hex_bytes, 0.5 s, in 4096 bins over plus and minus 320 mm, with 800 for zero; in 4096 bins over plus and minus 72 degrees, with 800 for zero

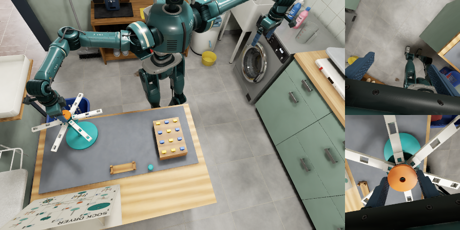R -463 801 427, 0 100 0, -38 0 93, 57. L 511 608 809, 0 100 0, -80 0 -60, 110. Base. Camera 1070, 6 87 49, 100 -7 0

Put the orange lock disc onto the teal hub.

8017FF82F800800800934800800800800800800000800800800
